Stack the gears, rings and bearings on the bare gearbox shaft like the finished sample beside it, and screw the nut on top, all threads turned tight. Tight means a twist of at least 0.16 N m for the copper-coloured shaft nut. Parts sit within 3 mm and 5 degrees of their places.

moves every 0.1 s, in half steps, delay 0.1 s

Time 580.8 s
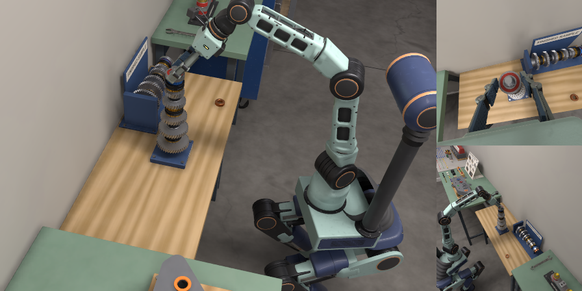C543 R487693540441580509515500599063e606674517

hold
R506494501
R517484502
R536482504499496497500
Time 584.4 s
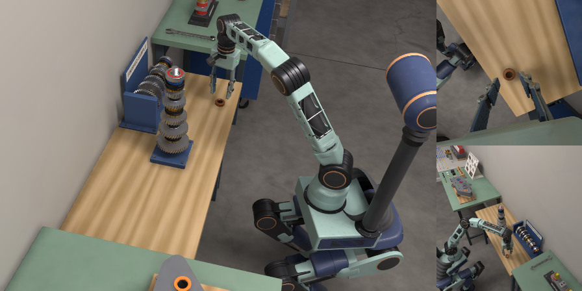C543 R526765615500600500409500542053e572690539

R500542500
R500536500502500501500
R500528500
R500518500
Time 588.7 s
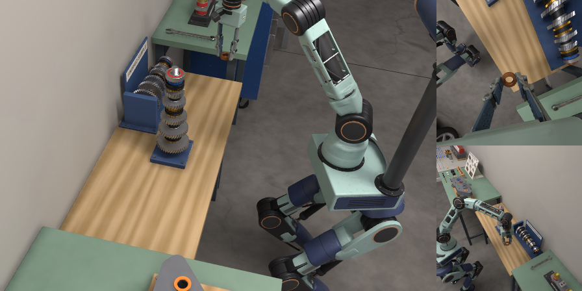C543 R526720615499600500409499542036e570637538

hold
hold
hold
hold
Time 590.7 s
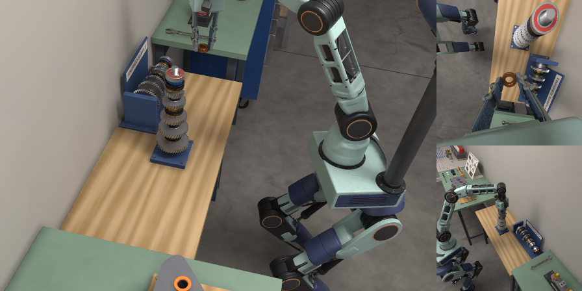C543 R504688572499600500404499471036e577630524

R462466431500464500500
R460468427499466502500
R457474424499468502500
R458480426500472500500
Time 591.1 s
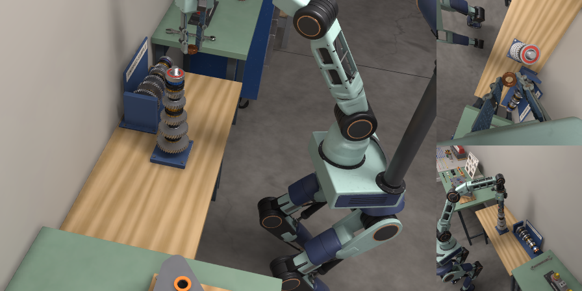C543 R494680554499600500417499444036e573632521

R461490433498478499500
R466498446498486499500
R476502462
R484504474499498502500
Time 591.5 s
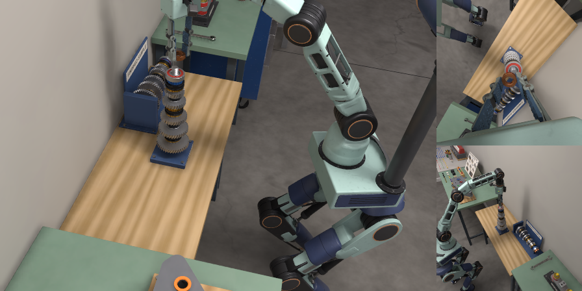C543 R487679543500600500425500434036e568636519

R493502488
hold
hold
R500512500
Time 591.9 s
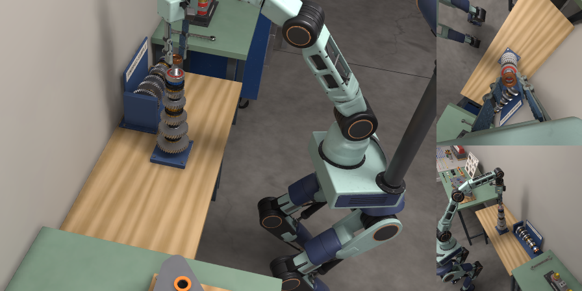C543 R486680540499600499425499434036e567637518

R500524500e503498488
R500524500
R500520500
R501516503
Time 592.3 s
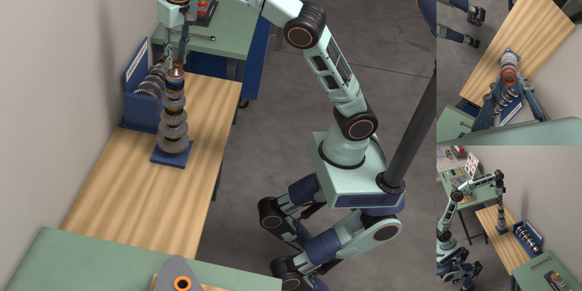C543 R486684540499600499425499434036e568636516

R501514503
R500512500
R500512500
R500512500
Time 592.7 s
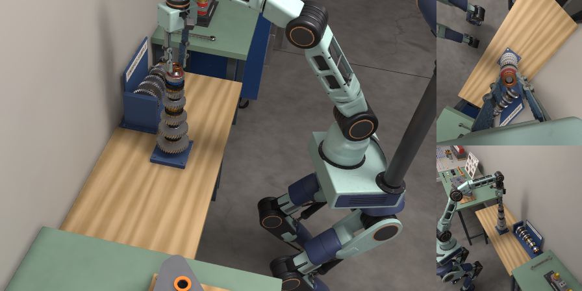C543 R486687540499600499425499434036e569635516

R499508502
R499504502
hold
hold
R499502502500544500500
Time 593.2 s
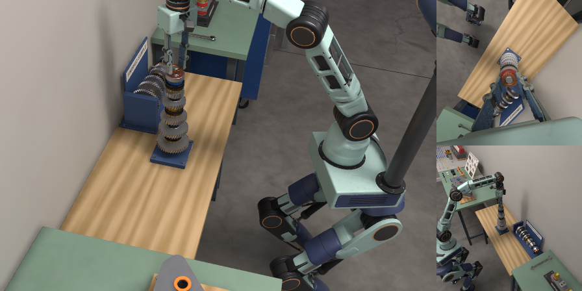C543 R486689540499600499425499434036e569635516

R499502502500590500500
R499502502500608500500
R499502502500608500500e493506481
R499502502500608500500
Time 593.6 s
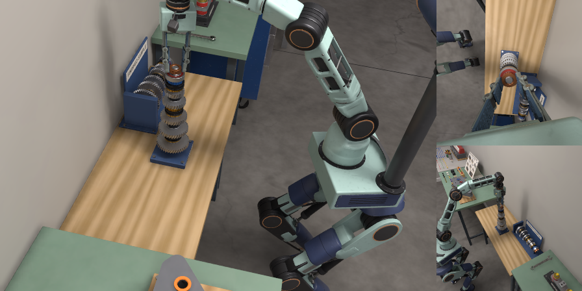C543 R486689540499600499400499491035e569636514

R499502502500608500500
R499502502500608500500
R499502502501606498500
R499500502501608498500e488512479
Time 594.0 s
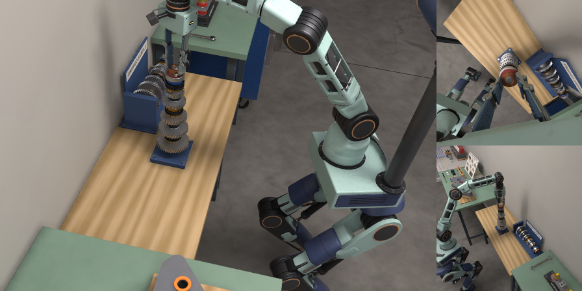C543 R486689540499600499424500566035e567637511

R500500500500608500500
R500500500500608500500
R499500502500608500500
R499500502500606500500
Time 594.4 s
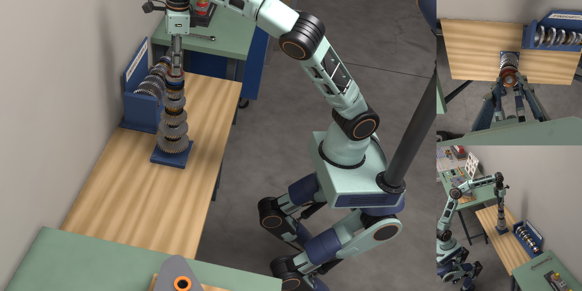C543 R486689540499600500496500600035e565639507

R499500502500608500500e486516482
R500498500500606500500
R500498500501604498500
R500498500500606500500
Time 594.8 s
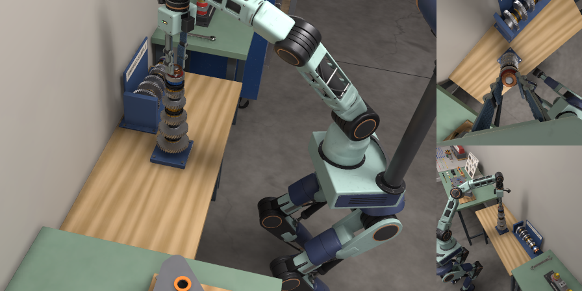C543 R486689540500600499577500564035e562642503

R500498500500608500500
R500498500500608500500e487516485
R500498500500604500500
R501498498500608500500
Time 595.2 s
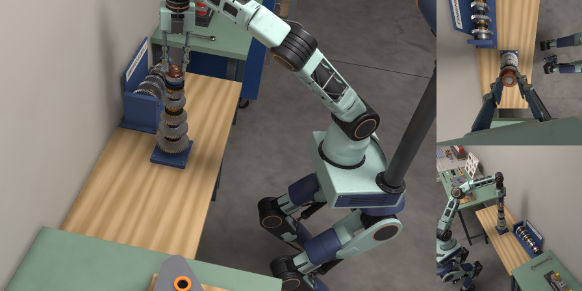C543 R486689541500600499599500489034e560645501

R499498497500608500500
R498498499500606500500e486518491
R498498499500604500500e493508497
R498498499500606500500
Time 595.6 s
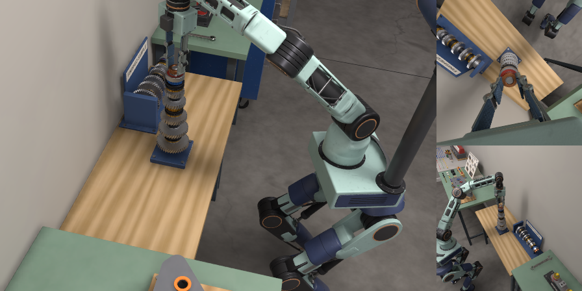C543 R486689541500600500560500420034e558648499

R498496499499606502500
R498496499497606501500
R498496499499600502500
R498496499500562500500
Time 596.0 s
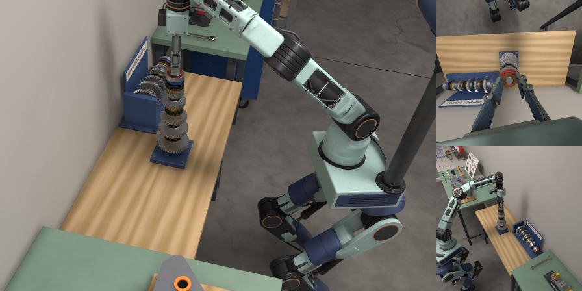C543 R486689540500600499494499400034e557649498

R498496499500522500500
hold
hold
R498496499499498502514
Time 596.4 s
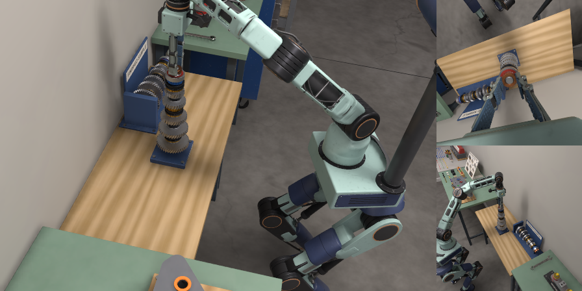C543 R486689540500600499476499403034e556650497

hold
hold
hold
R499502502500492500500
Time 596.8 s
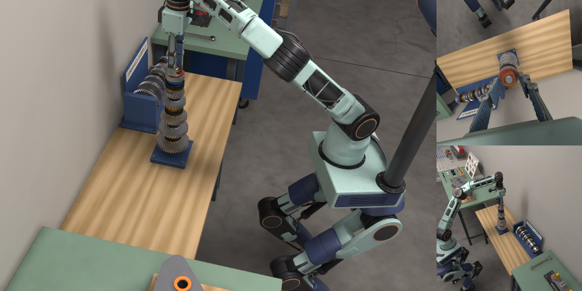C543 R486689540499600499476499403048e557650497

R500502500500456500500
R500500500500418500500e505494504
R502498501502402501500
R499500502502398501500
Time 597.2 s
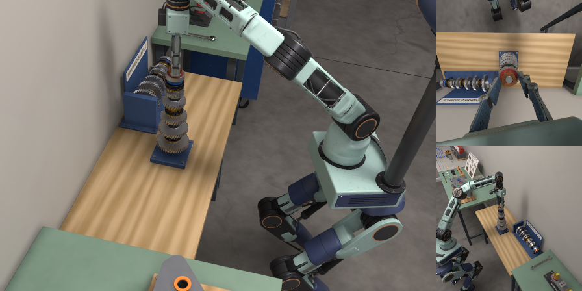C543 R486689540499600499517499402048e557649498

R500500500500394500500
R500500500500396500500e508490511
R500500500500398500500
R500500500500398500500
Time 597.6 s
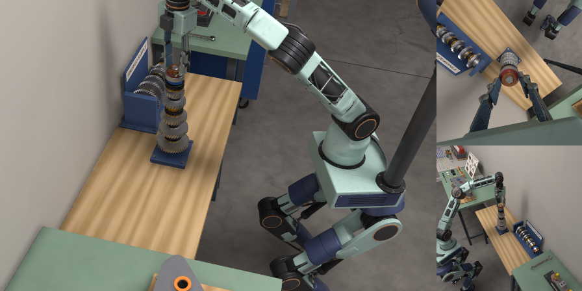C543 R486689540500600499582500443048e559646500

R502500501502396501500
R500500500502398501500
R500500500500396500500e506492510
R499500502500398500500
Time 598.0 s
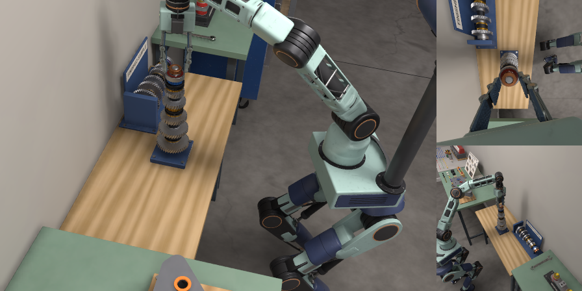C543 R486689540500600500598500518048e562643503

R500502500500398500500
R500500500500398500500
R500500500500396500500
R500500500502398501500e507492508
